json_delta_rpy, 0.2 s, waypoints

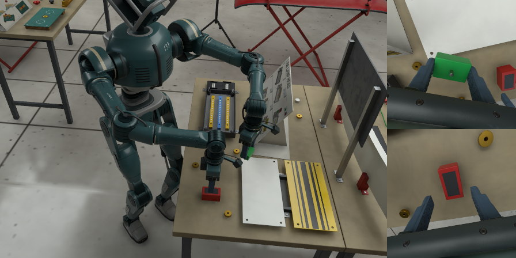R 560 -66 88, -2 0 -100, 73 -69 -2, 64. L 553 128 126, 0 -1 -100, 32 -95 1, 55. Base. Camera 1160 -691 1092, -57 50 -66, 64 77 3

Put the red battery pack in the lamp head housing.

{"right": {"position": {"x": 4.1, "y": 2.7, "z": -21.0}, "rotation": {"roll": -0.2, "pitch": -0.5, "yaw": -0.1}}, "left": {"position": {"x": -0.3, "y": 0.2, "z": 0.2}, "rotation": {"roll": 0.0, "pitch": 0.0, "yaw": 0.1}, "grip": 0.41}, "base": {"forward": 0.1, "left": 0.0, "turn_left": 0.0}}
